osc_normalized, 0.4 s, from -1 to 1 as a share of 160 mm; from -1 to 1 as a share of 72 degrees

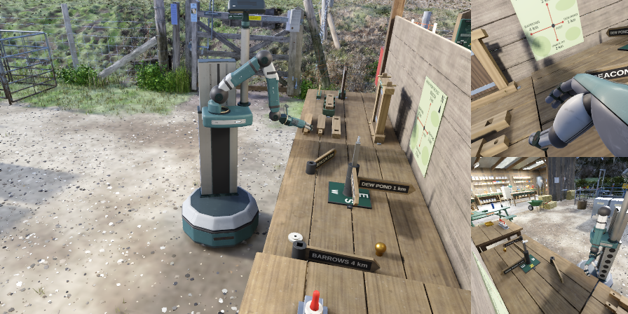R 95 565 113, -48 73 -48, 83 55 0, 60, tips 15 9 125, 21 84 126, 4 85 126. Base. Camera 2136 -174 931, -89 12 -44, 13 99 1

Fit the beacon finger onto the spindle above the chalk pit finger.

[0.004, -0.003, 0.000, 0.000, 0.000, 0.000, -0.26, 0.000, 0.000, 0.000, 0.000, 0.000, 0.000, 0.000, 0.000, 0.000, 0.239, -0.009, -0.066]
